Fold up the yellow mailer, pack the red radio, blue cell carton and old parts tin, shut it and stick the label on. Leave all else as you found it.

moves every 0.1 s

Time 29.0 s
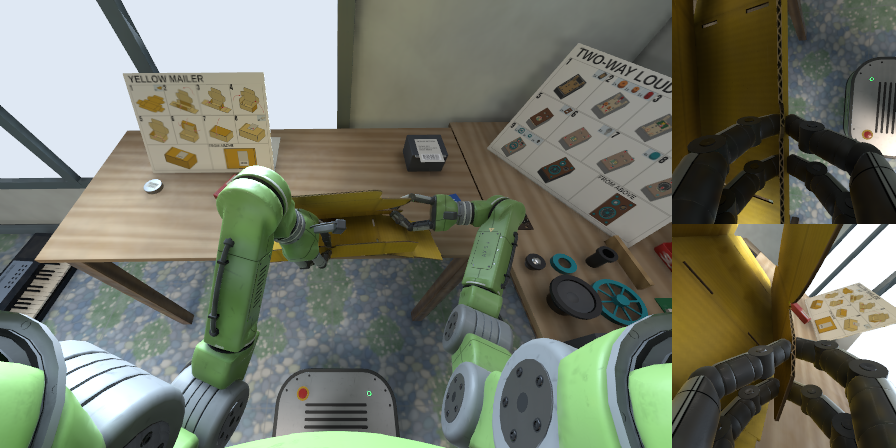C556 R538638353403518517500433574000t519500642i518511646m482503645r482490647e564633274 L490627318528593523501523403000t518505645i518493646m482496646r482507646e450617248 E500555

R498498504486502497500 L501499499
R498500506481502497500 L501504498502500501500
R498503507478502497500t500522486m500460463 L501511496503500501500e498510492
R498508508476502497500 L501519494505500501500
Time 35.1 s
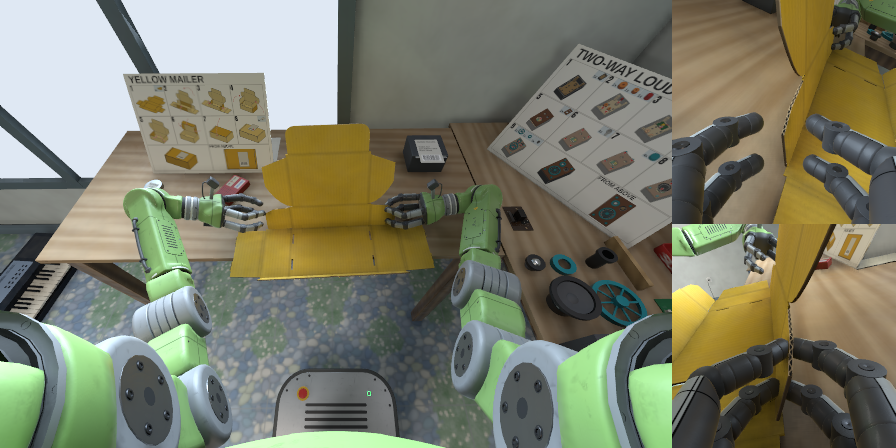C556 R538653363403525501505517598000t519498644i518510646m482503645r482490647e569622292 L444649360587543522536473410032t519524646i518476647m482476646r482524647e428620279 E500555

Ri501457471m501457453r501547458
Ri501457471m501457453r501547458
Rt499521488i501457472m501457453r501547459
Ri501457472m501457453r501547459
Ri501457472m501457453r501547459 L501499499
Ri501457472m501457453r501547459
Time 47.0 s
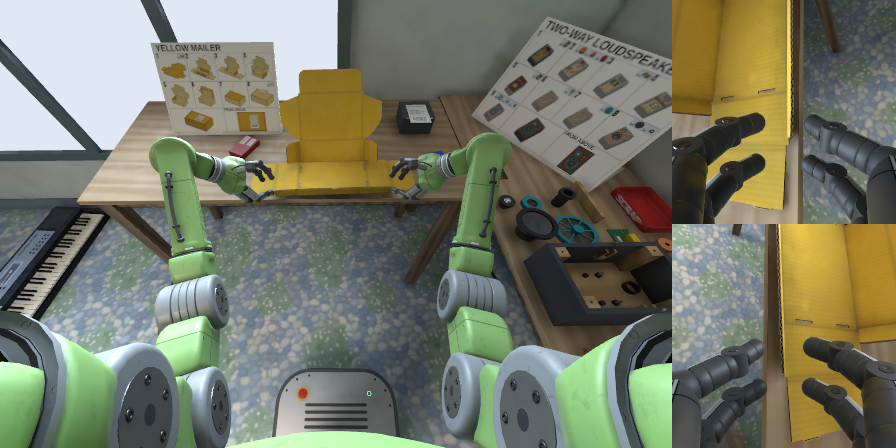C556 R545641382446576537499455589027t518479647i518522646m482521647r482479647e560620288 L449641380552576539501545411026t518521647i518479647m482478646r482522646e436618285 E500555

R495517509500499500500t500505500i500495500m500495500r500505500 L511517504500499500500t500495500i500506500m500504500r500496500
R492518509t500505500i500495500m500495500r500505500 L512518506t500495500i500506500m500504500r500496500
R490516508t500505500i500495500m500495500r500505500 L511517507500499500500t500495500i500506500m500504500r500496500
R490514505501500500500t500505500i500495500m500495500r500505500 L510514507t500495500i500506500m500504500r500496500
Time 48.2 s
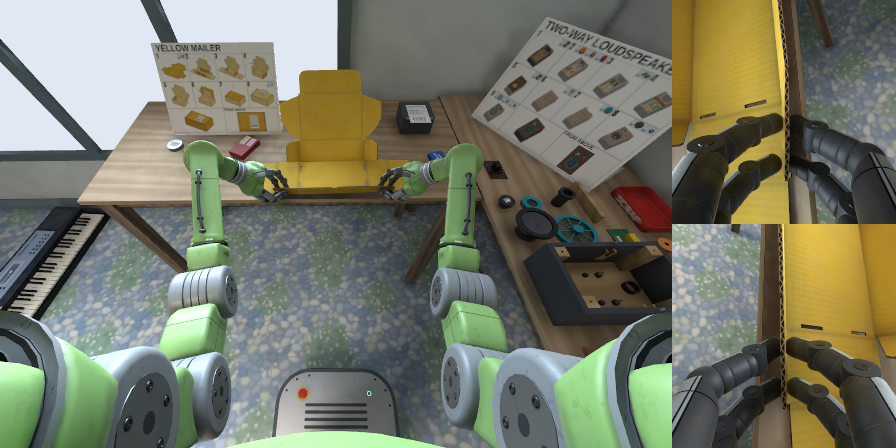C556 R539653387446575537498454589000t518492647i518508647m482509647r482493647e558622290 L457652387551580532486545412001t518509647i518492647m482492647r482509647e439617292 E500555

Rt500531479i500459468m500458467r500541467 L505492514500531516500t500499500i500503499m500501500r500499500
R500499496t500533477i500458465m500456463r500542464 L509490512500536519500t500486494i500522489m500518490r500481490
R500499492i500458466m500456464r500542465 L512490508499539521500t500475485i500537474m500533476r500464475
R500498489m500457465r500541466 L516491504499542522500t500468478i500546462m500541465r500455463
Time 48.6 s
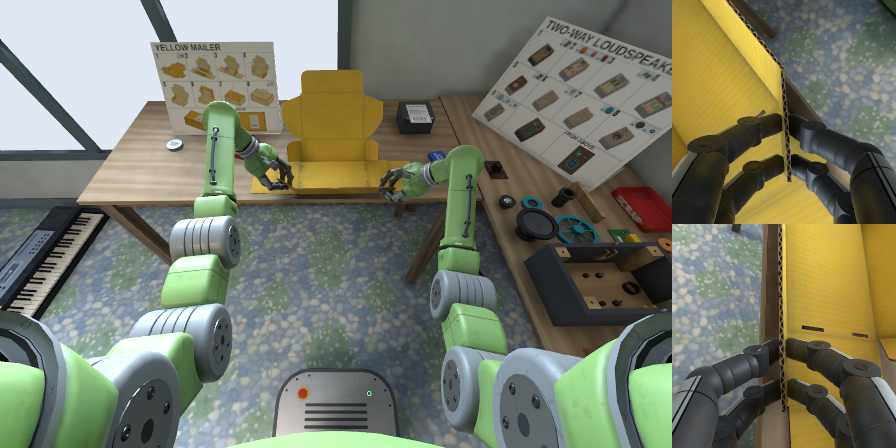C556 R539653385446575537498454589000t518494646i518506645m482507646r482495645e557623288 L460649391538592507433533434000t518506646i518493647m482495645r482508646e443601310 E500555

R499498487t500531478 L519492500500544522500m500540467r500456465
R499499486 L522494495501544518500t500470479i500544464r500457466
R499499486500499499500 L522496491501544514500m500539469
R498497490500491495500 L522499487500543511500
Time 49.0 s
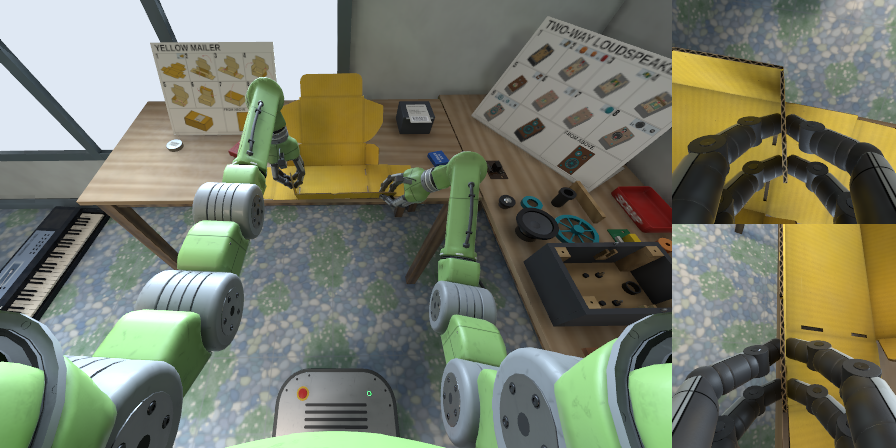C556 R539653380446576537497454589000t518495645i518506645m482507646r482495645e556625283 L467647390510599491401510493000t518505645i518493646m482496644r482508645e455591318 E500555

R497494495500482490500 L521501484499540509500e524508496
R495493499500474487500 L518502482497536508500e522510494
R493492502500469484500 L515503482496532508500e520509493
R489491505500465481500 L512503483496527507500i500545463m500540467r500459468e517507493
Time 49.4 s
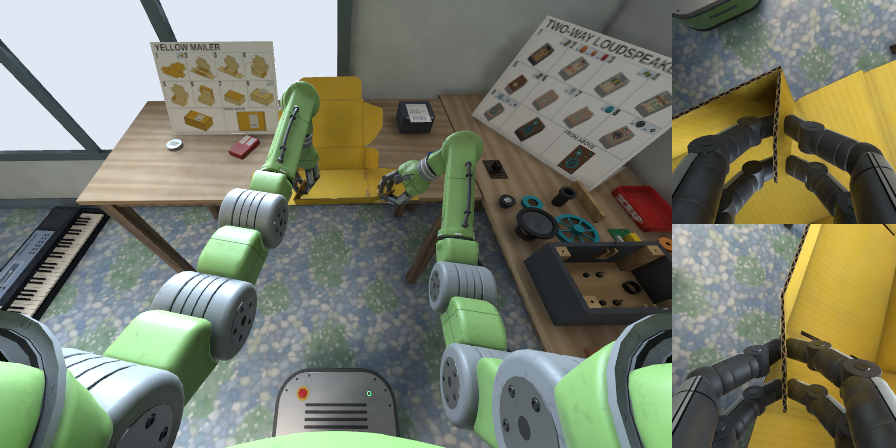C556 R537650379451585519458458581000t518495645i518507645m482507646r482495645e555617293 L475647383490599488412497547000t518505645i518493646m482495645r482507645e464595315 E500555

R485491506500461479500 L509503485496522506500
R481491507501457478500 L505502490497513503500
R478492508501456478500 L501500495499502500500
R476494507502456482500 L495497501502488496500
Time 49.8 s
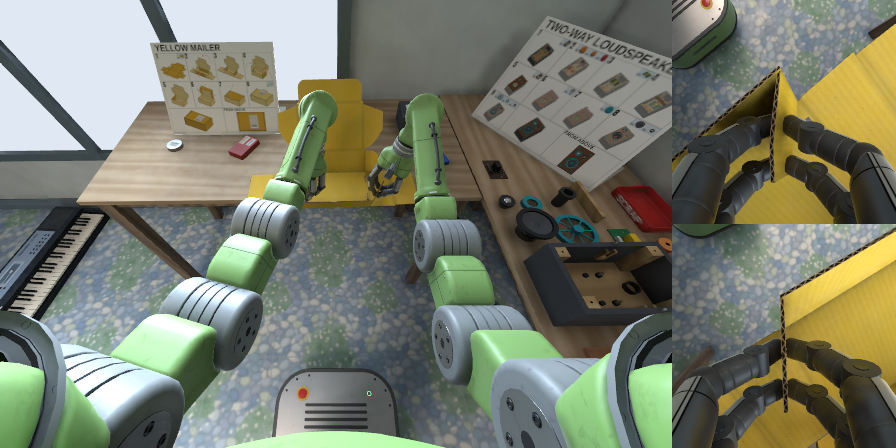C556 R531648382477597495409480537000t518495645i518506645m482507646r482495645e546603309 L477649379481597488424494565000t518505644i518493647m482495645r482507645e468598313 E500555

R475496503502456486500 L489496505504476492500t500472480i500546461m500541466
R476498499501458489500 L484495505504467490500
R477499496500461491500 L481495504504461489500
R480500493498464491500 L479497502503458489500
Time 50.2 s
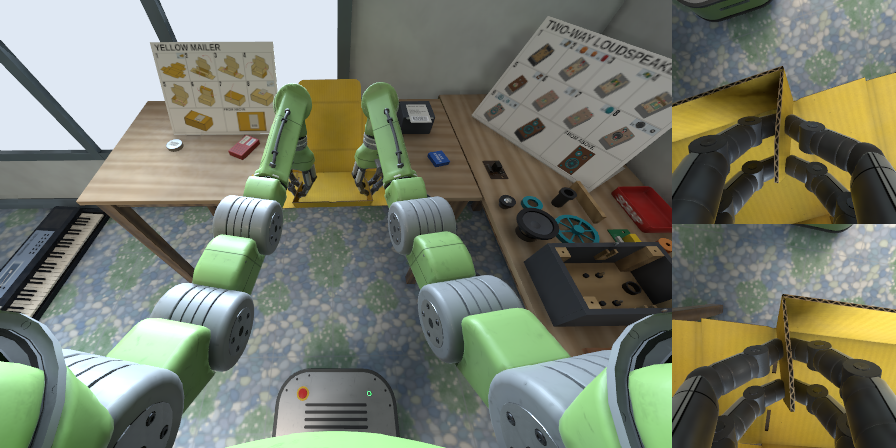C556 R522648382500599489403497475000t518495645i518507646m482507646r482495645e535598314 L472647382500599489403502524000t518506645i518494646m482495645r482507645e460596313 E500555

R483502491497467492500 L479499499501458490500i500544462r500460469
R486502491497472493500 L482500497500464491500
R489502492497478494500t500530479i500457464m500456464r500540467 L486501496499471492500
R494500494498487497500 L493500497499483495500i500543464r500460470
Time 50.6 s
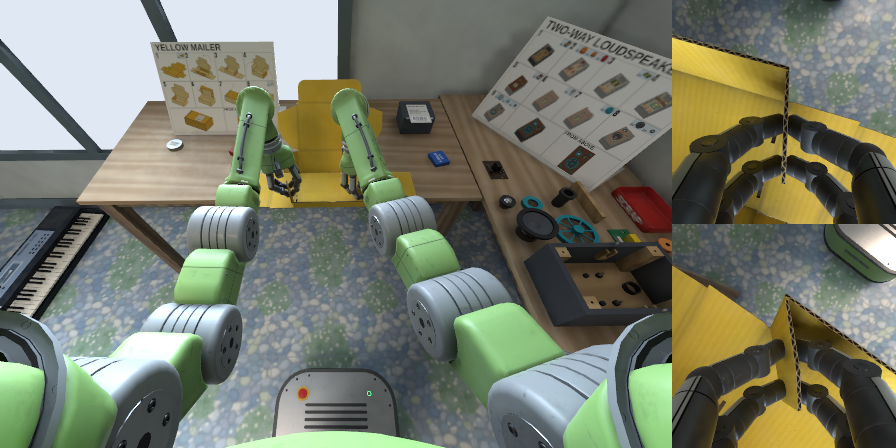C556 R517649380517598488422506437000t518496645i518507646m482507646r482495645e527598314 L464647382519598494406516471000t518507645i518495646m482495645r482507645e451597309 E500555

R498499497499497500500
R504498501501510504500e506500503
R510496505504523508500e515500505 L502500499
R515495506504533510500e521500504
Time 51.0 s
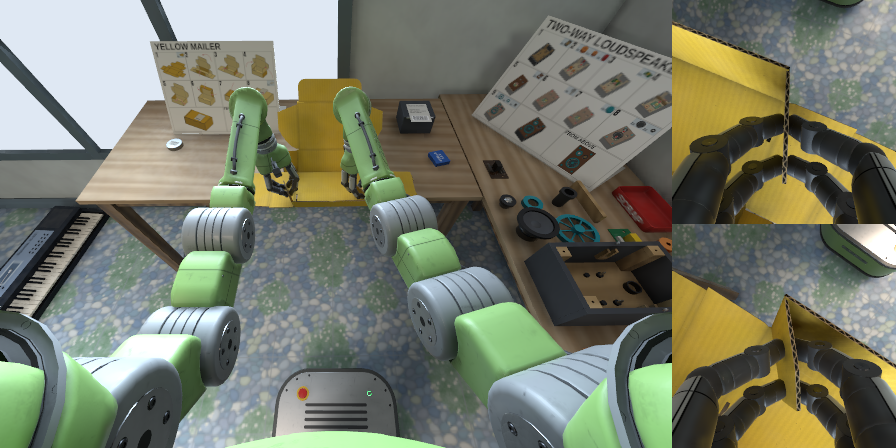C556 R519648381512599488415504448000t518495645i518507646m482507646r482496645e530599314 L463647382521598494408518466000t518507645i518495646m482495645r482507645e450597308 E500555

R519494505504539511500
R522497502502541511500t500529480r500540469
R522498500501540510500
R519499498499536509500
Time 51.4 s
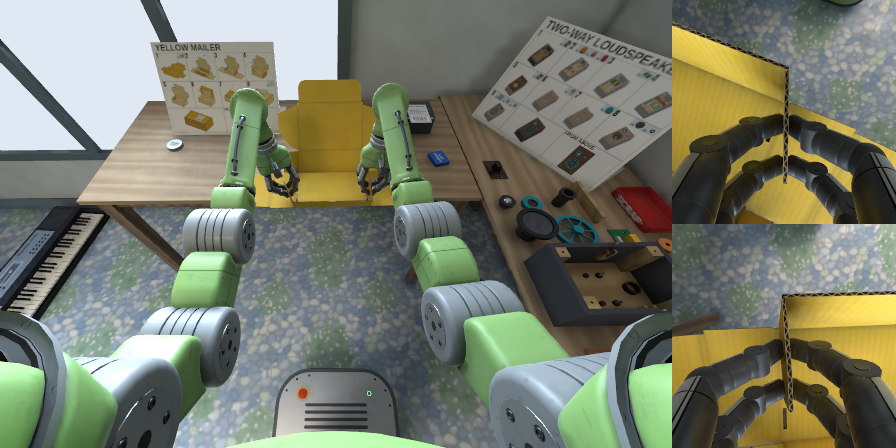C556 R526647383489599492401490506000t518495645i518507646m482507646r482495645e540601312 L463647382521598495408518466000t518507645i518495646m482495645r482507645e449597308 E500555

R515500496498528507500
R509500497499516504500 L500499498500499501500
hold
Lt500469479m500540467
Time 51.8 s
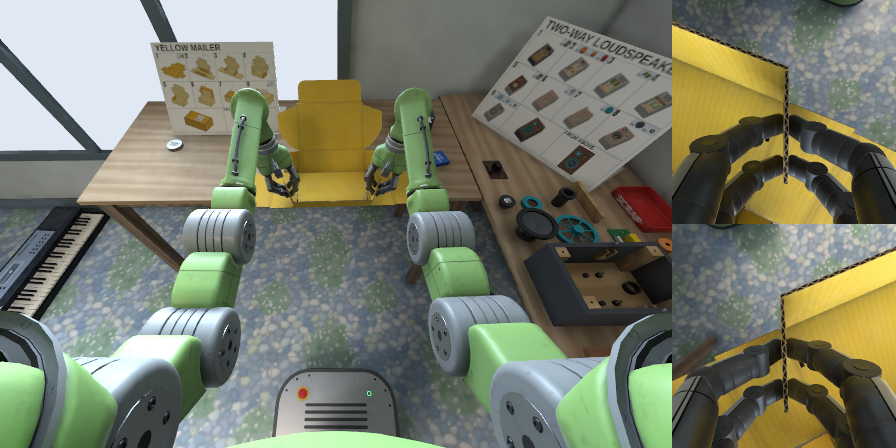C556 R530647382480598495407482533000t518495645i518507646m482507646r482495645e545603310 L463647382520598495408517465000t518507645i518495646m482495645r482507645e450597308 E500555

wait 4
L499499498
hold
hold
hold
Rt500516491i500475485m500474485r500523486 Lt500483491i500525485m500523486r500477488
Rt500499500i500499500m500499500r500501500 Lt500501500i500501500m500501500r500499500
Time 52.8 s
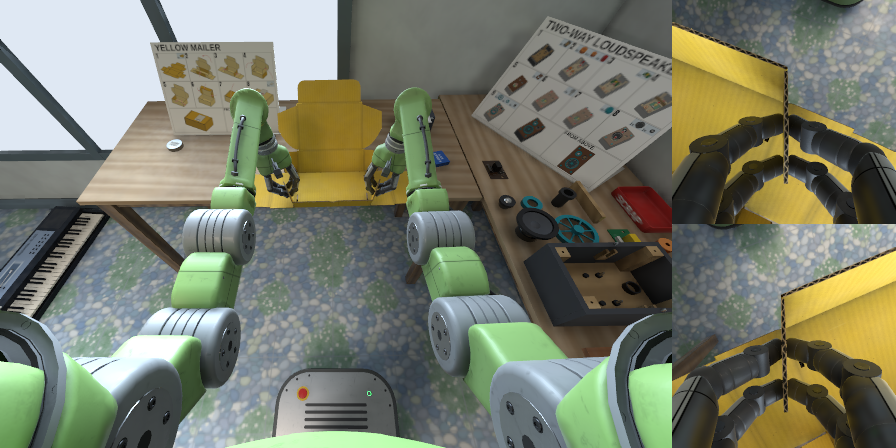C556 R530647382480598495407483532000t518495645i518507646m482507646r482495645e545603310 L463647382520598495408517465000t518507645i518495646m482495645r482507646e450597308 E500555

Ri500501500m500501500r500499500 Li500499500m500499500r500501500
Rt500499500i500501500m500502500r500499500 Lt500502500i500499500m500499500
R500499498t500499499i500501499m500502499r500499499 Li500499499m500499499r500501499
Rt500498499i500502499m500502499r500499499 Lt500502499i500499499m500498499r500501499
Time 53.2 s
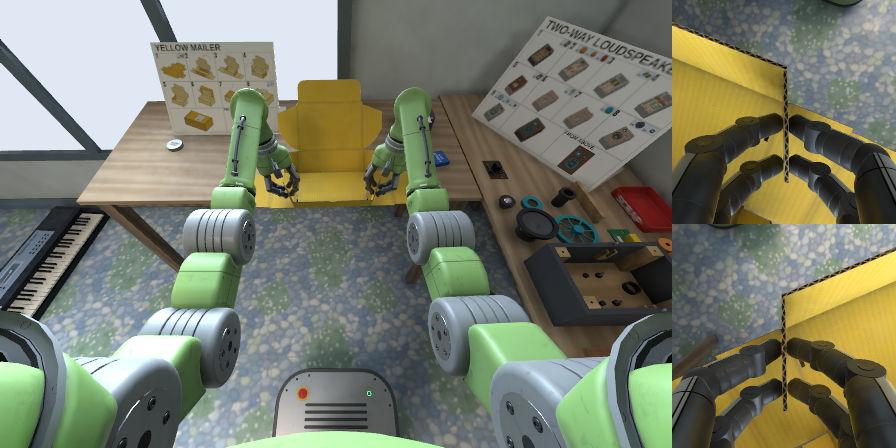C556 R530648382480598494407483532002t518492645i518510646m482510646r482492646e545603310 L463647382520598495408517465002t518509645i518492646m482493645r482510646e450597308 E500555

Rt500490500i500509500m500509500r500490500 Lt500510500i500489499m500489500r500509499
Rt500485501i500516500m500513500r500484500 Lt500515501i500483500m500483501r500515500
Ri500513501m500512501r500486501 Lt500512502i500486501m500486502r500512501
Lt500506501
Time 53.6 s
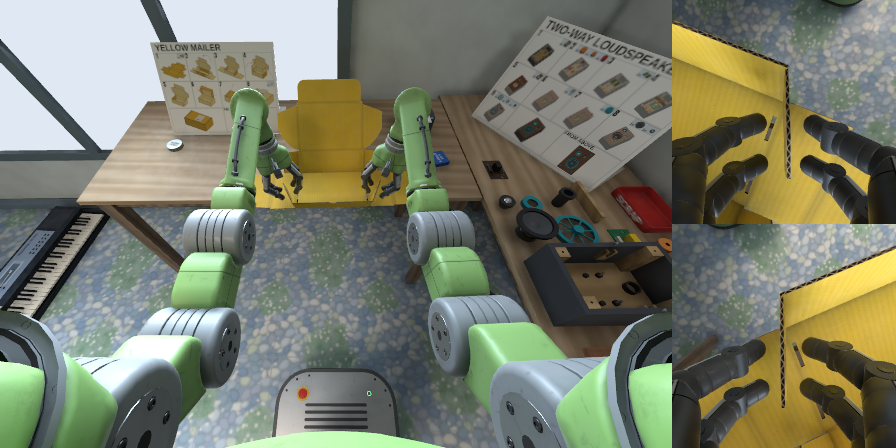C556 R530647382480598494407483532030t518478646i518523646m482522646r482478646e545603310 L463647382520598495408517465030t518523647i518477646m482478646r482523646e450597308 E500555

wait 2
Rm500501500 Lm500499500
hold
R500498499 L500498499
R501496499 L500496499
R502491499 L499491499
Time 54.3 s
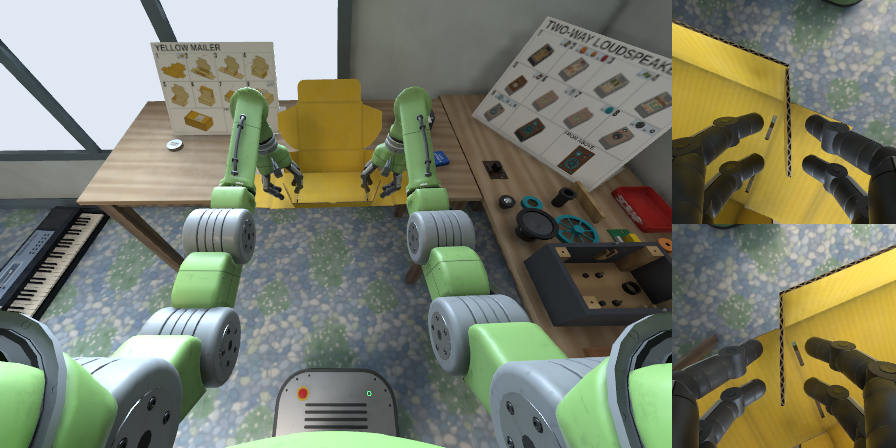C556 R530647383480598494407483532032t518477646i518524647m482524647r482477646e545602310 L463647382520598495408517465031t518524647i518476647m482476647r482523646e450597308 E500555

R503485499 L497485499
R505481498501502501500 L494481498501499499500
R508480498503504502500 L492480498503496498500
R512486496506509503500 L489486495507491497500
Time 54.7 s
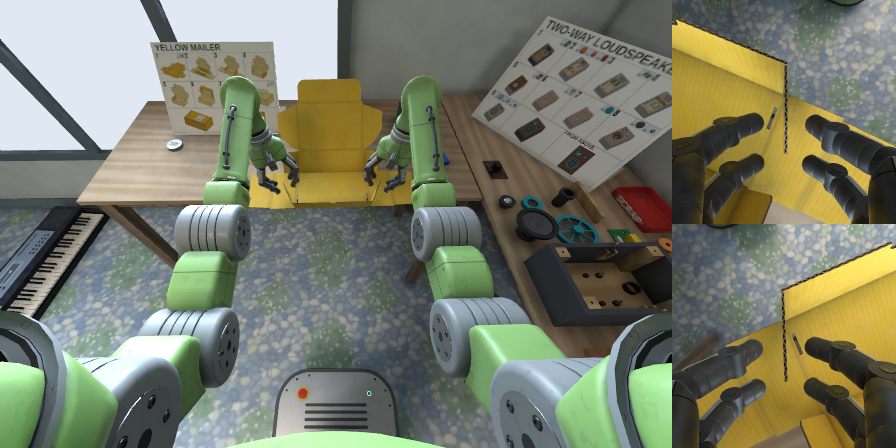C556 R533640383479598497408481535032t518477646i518524647m482524647r482477646e547599309 L461640382521598497409519463031t518524647i518476647m482476647r482523646e448594307 E500555

R516493493510517506500 L484494492511484495500
R520499490514522508500 L481500490514478493500
R521502489516524509500 L479502489516476491500
R521504490516525510500 L479503489517475491500
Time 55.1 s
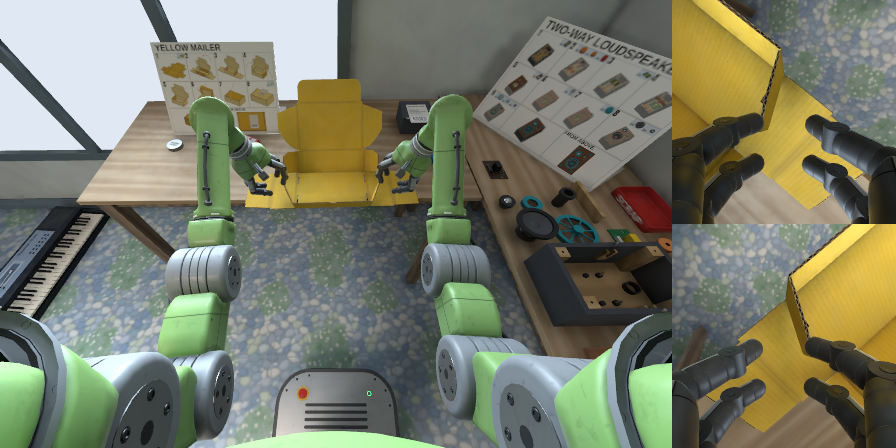C556 R541638380472593524425463555032t518477646i518524647m482524647r482477646e552613295 L453638379528593525426537444031t518524647i518476647m482476647r482523646e443607291 E500555

R521505491516526510500 L479505490517474491500
R521506491517526509500e503520477 L479506490517474491500e500537456
R521506491517525509500 L480506490517475491500
R518510490518525509500 L483510490516476492500
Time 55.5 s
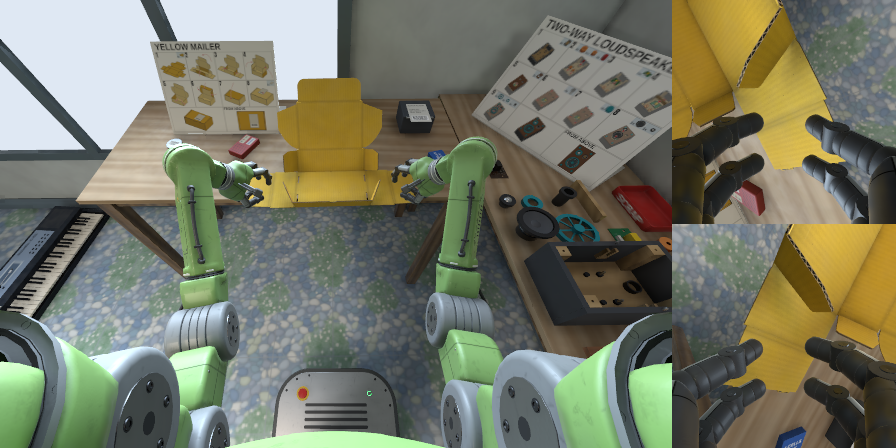C556 R550639378475579556457439566032t518477646i518524647m482524647r482477646e553627276 L444639376524578557458562433032t518524647i518476647m482476647r482524646e443622271 E500555

R514515490516524509500 L486515491516476492500
R509522492515522508500 L492523492515477493500
R503529493514521507500 L497529493514479494500
R500530493512518506500 L500529494512482495500
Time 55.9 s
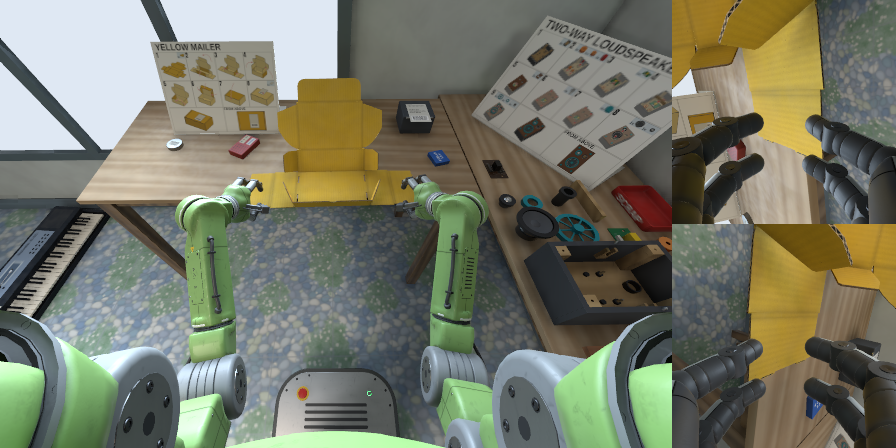C556 R555648375490561578487421560032t518477646i518524647m482524647r482476646e549638256 L439648374508562578488579439032t518524647i518476647m482476647r482524646e447632253 E500555

R499525494509514505500 L502525495510486496500
R498516496506509503500 L502517496507492497500
hold
R499502499 L501502499501499500500
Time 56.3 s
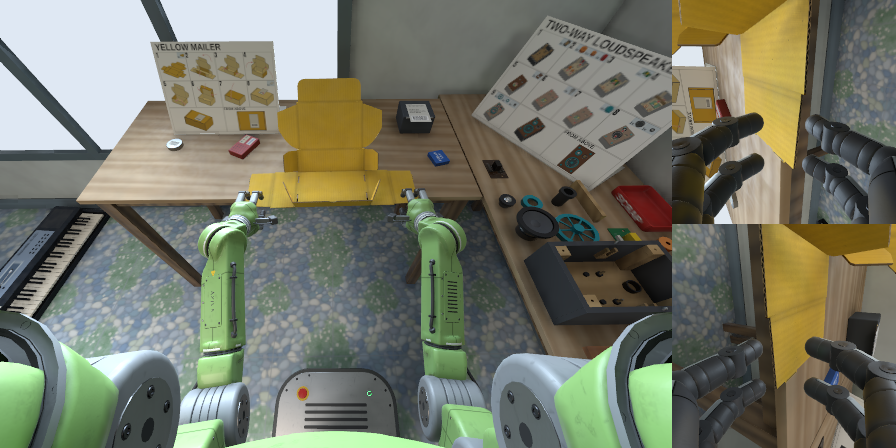C556 R555655374499553585500415553032t518477646i518524647m482524647r482476646e548641247 L439655373500553585500585447032t518524647i518476647m482476647r482524646e448635245 E500555

hold
hold
hold
R500502504501500500500t500502500i500497500m500497500r500502500 L499502503501500500500t500497500i500503500m500503500r500498500
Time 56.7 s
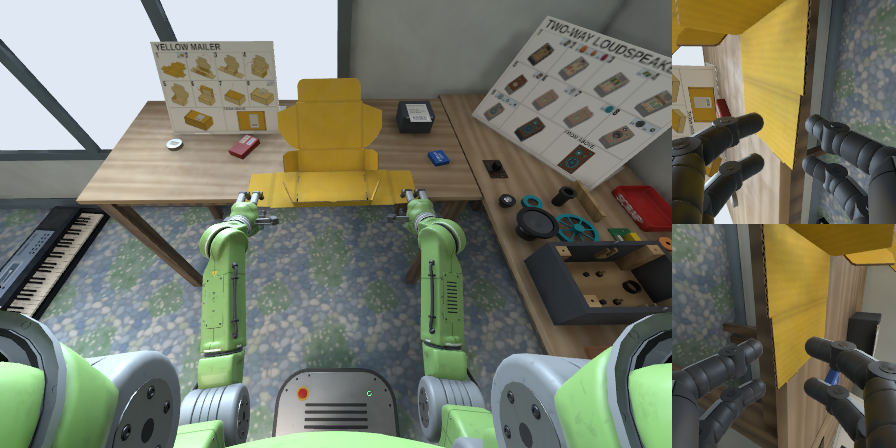C556 R554655374499553585500415553032t518477646i518524647m482524647r482476646e548641247 L439655373499553585500585447032t518524647i518476647m482476647r482524646e448635244 E500555

R499505509502500500500t500504500i500495500m500495500r500505500 L499506508502500500500t500495500i500506500m500505500r500495500
R498508513503499500500m500495500 L499509512503499500500m500505500
R498510516504499500500t500504500i500495500m500495500r500505500 L499510515503499500500t500495500i500506500m500505500r500495500
R499509516504500500500t500504500i500495500m500495500r500505500 L498511514503499500500t500495500i500506500m500505500r500495500
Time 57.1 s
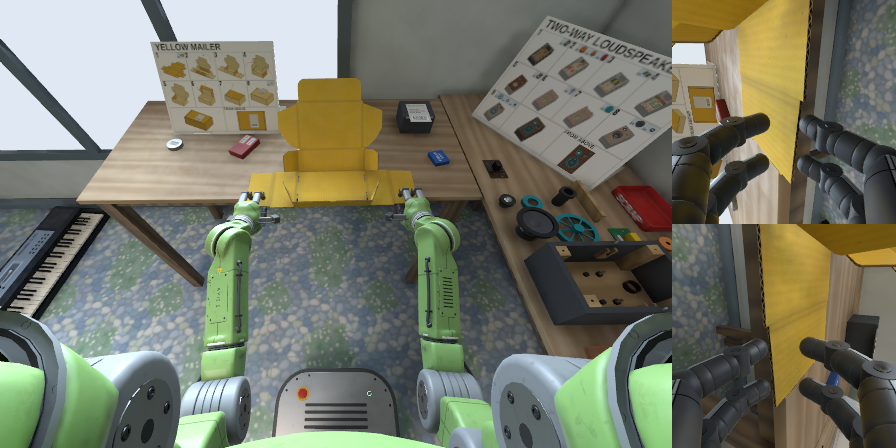C556 R554659380498550587499413550023t518481646i518520647m482519647r482481646e548642250 L439659378498550587501587450021t518519647i518482647m482481647r482519646e448637248 E500555

R499509514503500500500t500504500i500495500m500495500r500505500 L499509511503499500500t500495500i500506500m500505500r500495500
R499505509503499500500t500504500i500495500m500495500r500505500 L499505506502500500500t500495500i500506500m500505500r500495500
R499502504t500504500i500495500m500495500r500505500 L499502503t500495500i500506500m500505500r500495500
Rt500504500i500495500m500495500r500505500 L500500500501500500500t500495500i500506500m500505500r500495500
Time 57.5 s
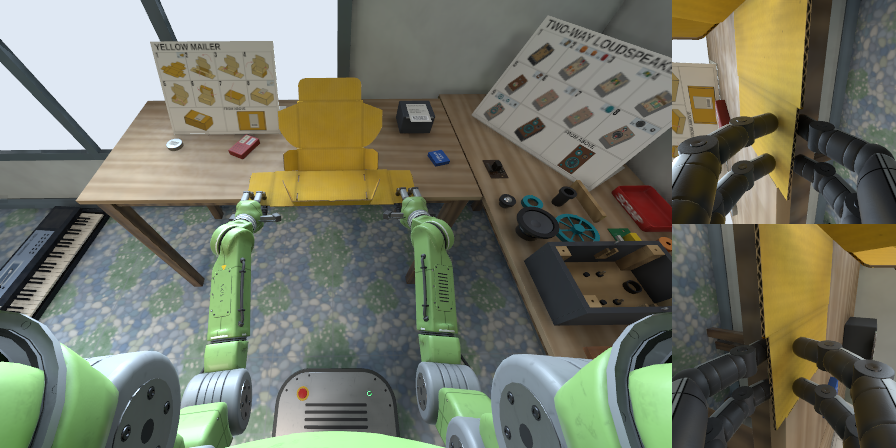C556 R554661384498547588499412547013t518486646i518514647m482513647r482486646e548642253 L438661382498547588501588453008t518512647i518488647m482487647r482513646e448637250 E500555

Rt500504500i500495500m500495500 Lt500495500i500501500m500505500r500495500
Rt500504501i500495500m500495500r500505500 Lt500495500i500500499m500506500r500495500
R500499502500499498500t500504501i500499500m500499500r500506500 L500500500500501502500t500497500m500503500r500495500
R499494502501494489500t500504500m500500499r500507499 L500494500500506511500t500501500m500501499r500495500
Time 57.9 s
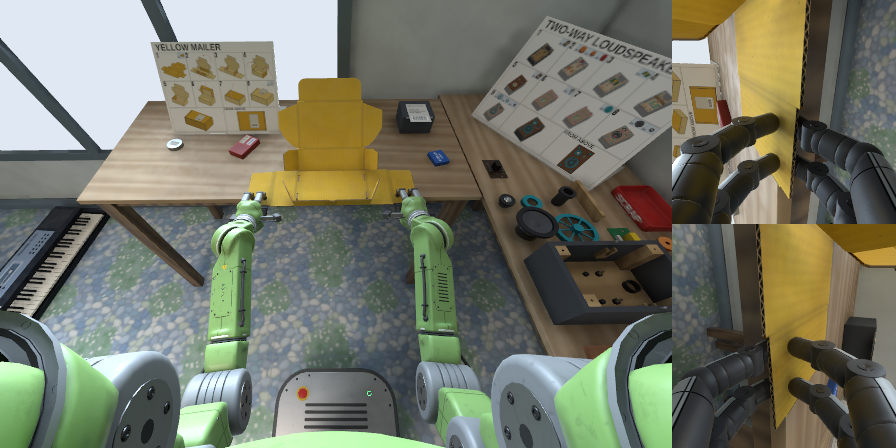C555 R554661385498547588499412547005t518490647i518511647m482511647r482486647e548642253 L438661382498547588501588453004t518508647i518489647m482490648r482509647e448638251 E500555

R499488502503488478500t500506500r500508499 L501488500500511522500t500493496i500512495m500512494r500490495
R498481502504484470500t500501500r500511498 L502484500501515530500t500480489i500530484m500530483r500472483
R497476503505482465500r500513497 L504481500501518534500t500469480i500543469m500543468r500459467
R494474504506482464500r500517496 L506480499501518535500t500469478i500545464m500543466r500456463
